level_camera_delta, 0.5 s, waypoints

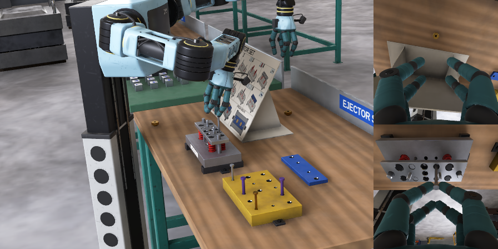R 38 532 1593, -34 94 -8, 25 0 -97, 6, tips 19 -10 131, 19 12 131, -19 6 128, -19 -6 128. L 319 450 1963, -8 100 -3, 41 0 -91, 36, tips 19 26 131, 19 -26 131, -19 -26 131, -19 26 131. Base. Camera 1521, -3 34 94, 100 8 0

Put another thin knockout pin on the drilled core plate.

R500513500500500500494t500510496i500484493m500492496r500508496 L500500500500500500499t500500501i500500500m500500500r500500500 B500500500
